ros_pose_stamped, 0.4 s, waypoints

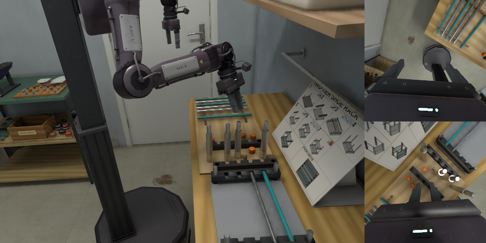R 407 -295 189, 15 -31 -94, -90 -44 0, 23. L 371 244 334, 0 0 -100, 0 -100 0, 110. Base. Camera -85 -1015 634, 30 81 -49, 92 -39 -8
right_pose: {position: {x: 0.4066, y: -0.2951, z: 0.1892}, orientation: {x: 0.835, y: -0.523, z: 0.145, w: 0.093}}
right_gripper: {position: 0.0232}
left_pose: {position: {x: 0.3714, y: 0.2438, z: 0.3335}, orientation: {x: 1.000, y: 0.000, z: -0.001, w: 0.000}}
left_gripper: {position: 0.1100}
base: {forward: 0.0000, left: 0.0000, turn_left: 0.000}

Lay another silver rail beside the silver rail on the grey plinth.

right_pose: {position: {x: 0.4577, y: -0.1549, z: 0.1281}, orientation: {x: 0.938, y: -0.302, z: 0.162, w: 0.053}}
left_pose: {position: {x: 0.3715, y: 0.2441, z: 0.3335}, orientation: {x: 1.000, y: 0.000, z: -0.001, w: 0.001}}
base: {forward: -0.0001, left: -0.0001, turn_left: 0.000}
